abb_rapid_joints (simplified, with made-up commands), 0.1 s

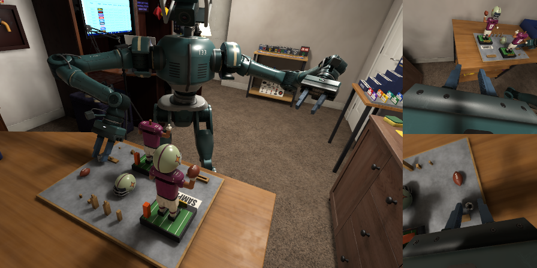R joints 82 67 -100 122 -137 81 100, 459 -342 834, 46 -34 -82, -59 -81 0, 35. L joints 53 68 -26 89 -69 73 -39, 534 347 1062, 51 -67 -54, -79 -61 -1, 40. Torso joints 325. Base. Camera 1091 -107 1306, -84 17 -51, 15 99 7
T_ROB_R: MoveAbsJ [81.9,66.8,-100.1,122.1,-137.4,81.1,99.8], v10, fine, tool0;
T_ROB_R: g_MoveTo 35.0;
T_ROB_L: MoveAbsJ [52.8,67.8,-25.9,89.3,-69.1,72.8,-38.9], v10, fine, tool0;
T_ROB_L: g_MoveTo 39.8;
Set_torso [324.8];
Set_base [0.0,0.0,0.0];

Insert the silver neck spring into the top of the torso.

T_ROB_R: g_MoveTo 0.0;
